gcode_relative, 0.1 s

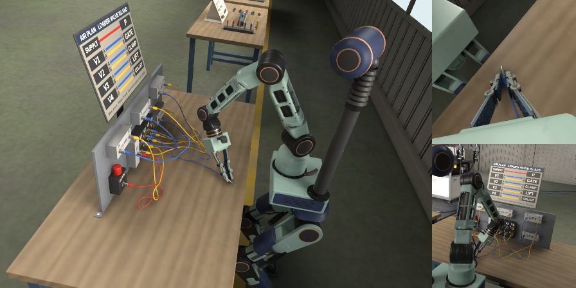R 287 80 23, -44 37 -82, 64 77 0, 12. Base. Camera 274 1144 955, 6 -81 -59, -98 -15 11

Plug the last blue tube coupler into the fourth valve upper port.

G91 G1 X-0.4 Y-0.5 Z15.2 A0.0 B0.2 C-0.9 S0.0
